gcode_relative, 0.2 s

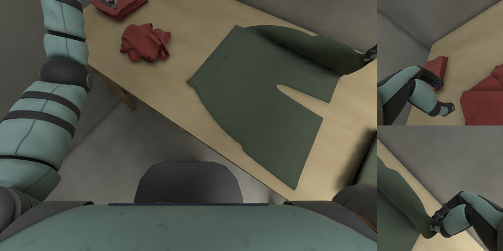R 522 -556 117, 14 -9 -99, 80 -57 17, 1, tips 13 25 104, 18 38 104, 3 39 106. L 730 247 146, 0 0 -100, -100 -9 0, 40, tips 13 -13 104, 18 -65 105, 4 -66 105. Base. Head 0 56. Camera 195 -1 416, 31 0 -95, 0 -100 0

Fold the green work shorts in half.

T1 G91 G1 X0.0 Y0.0 Z0.0 A0.0 B0.0 C0.0 S0.0
T2 G91 G1 X0.0 Y0.0 Z0.0 A0.0 B0.0 C0.0 S40.0
